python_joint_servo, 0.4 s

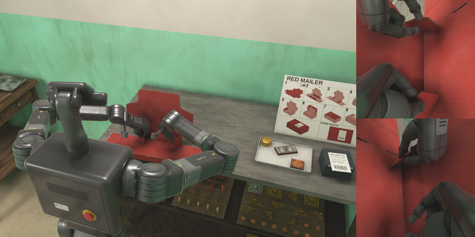R joints 72 34 -80 97 53 -55 7, 538 -70 913, 24 -16 -96, 56 83 0, 11, tips 10 20 124, 18 48 123, 7 44 65, -10 42 57, -22 41 51. L joints 80 34 -96 95 53 -44 12, 545 73 889, 28 16 -95, -54 84 -2, 0, tips 17 -40 124, 17 -51 125, 6 -45 62, -10 -43 56, -22 -42 50. Torso joints 317. Base. Camera -594 -537 1944, 75 28 -60, 33 -95 -3
right.servo_j([1.252, 0.596, -1.398, 1.699, 0.920, -0.968, 0.121])
right.gripper.move(0.011)
right.move_thumb(0.010, 0.020, 0.124)
right.move_index(0.018, 0.048, 0.123)
right.move_middle(0.007, 0.044, 0.065)
right.move_ring(-0.010, 0.042, 0.057)
right.move_little(-0.022, 0.041, 0.051)
left.servo_j([1.394, 0.598, -1.668, 1.660, 0.930, -0.763, 0.208])
left.gripper.move(0.000)
left.move_thumb(0.017, -0.040, 0.124)
left.move_index(0.017, -0.051, 0.125)
left.move_middle(0.006, -0.045, 0.062)
left.move_ring(-0.010, -0.043, 0.056)
left.move_little(-0.022, -0.042, 0.050)
torso.move(0.317)
base.move(0.000, 0.000, 0.000)

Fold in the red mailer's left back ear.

right.servo_j([1.293, 0.669, -1.354, 1.749, 1.047, -1.008, 0.178])
right.gripper.move(0.049)
right.move_thumb(0.014, -0.002, 0.125)
right.move_index(0.015, 0.088, 0.126)
right.move_middle(0.007, 0.043, 0.072)
right.move_ring(-0.010, 0.039, 0.063)
right.move_little(-0.022, 0.040, 0.057)
left.servo_j([1.387, 0.589, -1.678, 1.644, 0.950, -0.756, 0.192])
left.move_thumb(0.020, -0.077, 0.102)
left.move_index(0.025, -0.014, 0.101)
torso.move(0.315)
